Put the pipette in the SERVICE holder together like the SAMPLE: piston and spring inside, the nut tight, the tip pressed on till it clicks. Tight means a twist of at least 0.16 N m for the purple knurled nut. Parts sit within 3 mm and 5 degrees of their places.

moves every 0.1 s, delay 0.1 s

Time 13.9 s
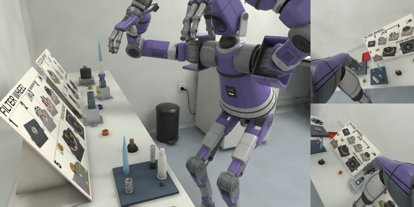C521 R470532486500600500426500433096t515488623i521606624m504606625r487607622e475538553 L530513409500600500574500568096t515512623i521394624m504394625r487393622e599510393

hold
B502501496
B507503487
B514506474
B521509461
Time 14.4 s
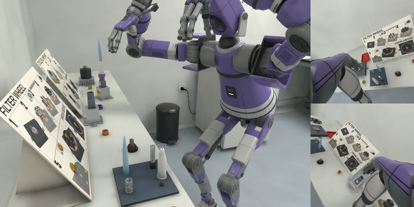C521 R469532488500600500424500434096t515488623i521606624m504606625r487607622e475538554 L527513409500600500575500566096t515512623i521394624m504394625r487393622e597510392

B527511449
B532513440
B536514432
B540515425
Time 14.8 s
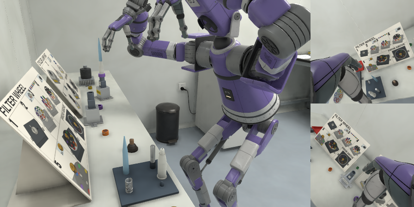C521 R461532496500600500415500447096t515488623i521606624m504606625r487607622e477538560 L506513410500600500585500553096t515512623i521394624m504394625r487393622e575510383

B541516423
B542516422
B542515423
B540515426
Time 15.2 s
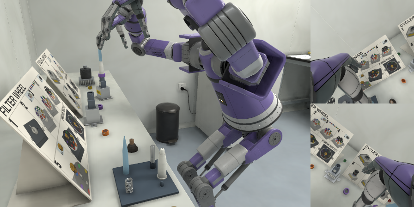C521 R452532511500600500406500467096t515488623i521606624m504606625r487607622e481538570 L476513417500600500594500533096t515512623i521394624m504394625r487393622e538510376

B536514433
B531512442
B526510451
B520508461
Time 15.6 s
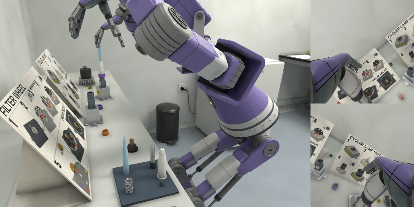C521 R446532526500600500401500486096t515488623i521606624m504606625r487607622e487538578 L452513429500600500599500515096t515512623i521394624m504394625r487393622e504510376

B513506475
B506503488
hold
hold
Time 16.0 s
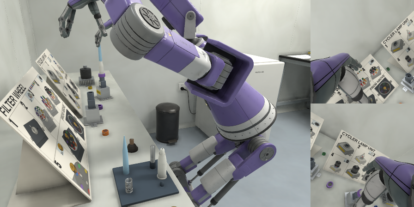C521 R445532531500600500400500492096t515488623i521606624m504606625r487607622e490538581 L445513433500600500600500508096t515512623i521394624m504394625r487393622e490510379

hold
hold
hold
Li499500500m500504500
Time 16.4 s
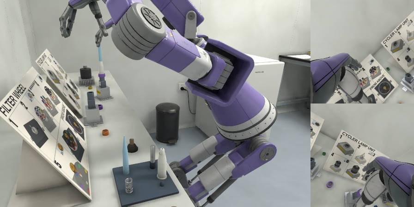C521 R446532531500600500400500492096t515488623i521606624m504606625r487607622e490538581 L445513434500600500600500508096t515512623i521394624m504394625r487393622e490510379

Li498500500m500524497r500516501
Li496500500m501550480r500543492
Li495500500m502553457r502561465
Lm502531458r503545448
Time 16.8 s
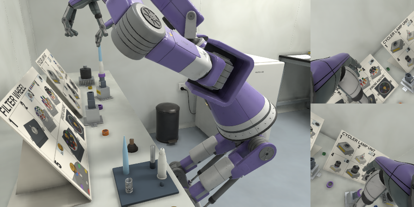C521 R446532531500600500400500492096t515488623i521606624m504606625r487607622e490538581 L445513434500600500600500508082t515512623i518395624m505436612r487428618e490510379

Lm501511476
hold
Lm500501495r500501494
Lt500499501i500502501r500500496
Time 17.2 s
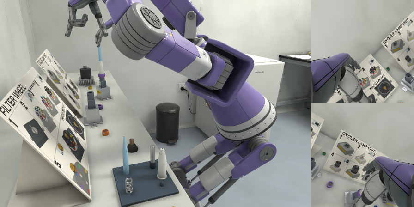C521 R446532531500600500400500492096t515488623i521606624m504606625r487607622e490538581 L445513434500600500600500508071t515512623i515396624m506457578r490460570e490510379

L503503498500503500500t500493501i500507501
L506507495500506500500t500488502i500512501e508504488
L510512490501510499500t500486501i500512500e515507479
L514515486501515498500i500511500e518513474
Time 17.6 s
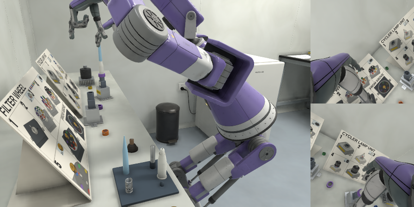C521 R445533531500600500400500492096t515488623i521606624m504606625r487607622e490538581 L447515432500600500600500502057t515504625i515407626m506456575r490460566e492511376

L516518484502518498500i500511500
L517520484502518498500t500496499i500511500
L517520484502518498500t500491500i500511500
L518520484501519498500t500489500i500512500
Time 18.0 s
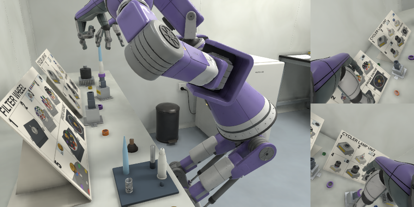C521 R446532531500600500400500492096t515488623i521606624m504606625r487607622e490538581 L454523426503600502597498478040t515494625i515421626m506456575r490460566e499518366

L517520483501519498500t500490500i500506500
L517520484502519498500t500491500i500505500
L517520484502519498500t500490500
L517520484501518498500t500498499i500506499
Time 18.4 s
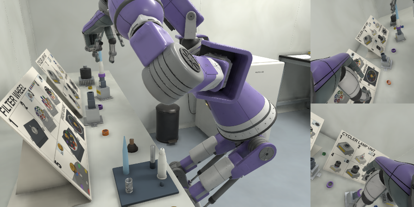C521 R446532531500600500400500492096t515488623i521606624m504606625r487607622e490538581 L461531419505600503587497452023t515481625i515430626m506456574r490460566e508528356

L517521483501518498500t501487497i502516496m500500498r500499498
L517520484502518498500t500497500i500499500m500500499r500499500
L517520484502519498500t500492499i500504499m500500499r500500499
L517520484501519498500t499503501i498492501m500500501r500500501
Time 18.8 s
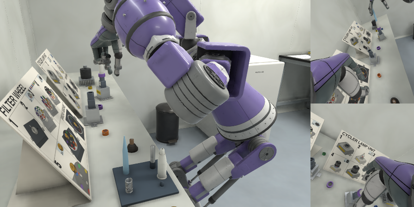C521 R446532531500600500400500492096t515488623i521606624m504606625r487607622e490538581 L469540412508600503571496430011t516473624i516437625m506456573r490459565e519535350

L517520484501518498500
L518520484501518498500i499494501r500500501
L517520484501519498500
L517520484501519498500
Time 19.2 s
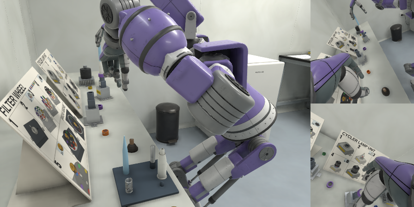C521 R446532531500600500400500492096t515488623i521606624m504606625r487607622e490538581 L476548405511599502550496414015t515475624i515432625m506456574r490459566e530539347

L517521484502519498500
L518521483502519498500
L517520483501519498500
L517520484501518498500
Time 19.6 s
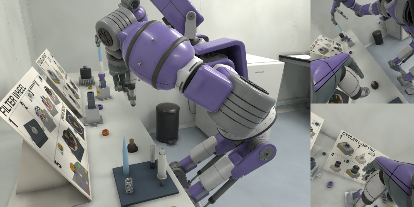C521 R446532531500600500400500492096t515488623i521606624m504606625r487607622e490538581 L484557399514599501525498403016t515475624i515432625m506456574r490460566e538540346

L517521484501519498500
L517520484501519498500
L517522485501518498500
L516524486501517499500
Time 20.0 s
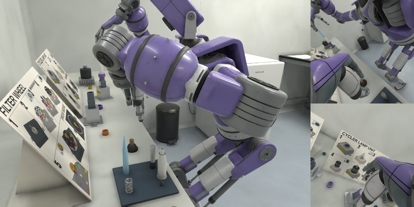C521 R446532531500600500400500492096t515488623i521606624m504606625r487607622e490538581 L491566392516599499497499400016t515475624i515432625m506456574r490460566e544540345

L511523490500512499500
L506520494500507499500
L503513498
hold
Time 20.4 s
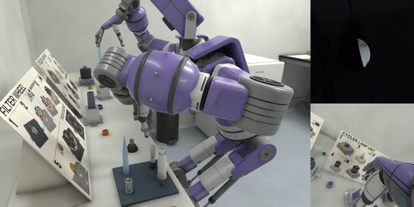C521 R446532531500600500400500492096t515488623i521606624m504606625r487607622e490538581 L495575388517598497482500402016t515475624i515432625m506456574r490460566e547539345

L500501500
hold
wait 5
Le501497501
Le501497501
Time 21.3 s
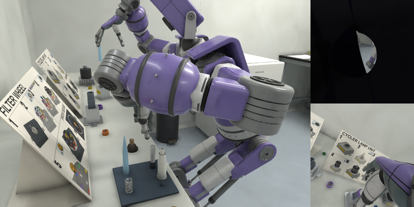C521 R446532531500600500400500492096t515488623i521606624m504606625r487607622e490538581 L495575388517598497482500402016t515475624i515432625m506456574r490460566e547539345

Le501498501
Le501500501
Le501500501
Le501500501
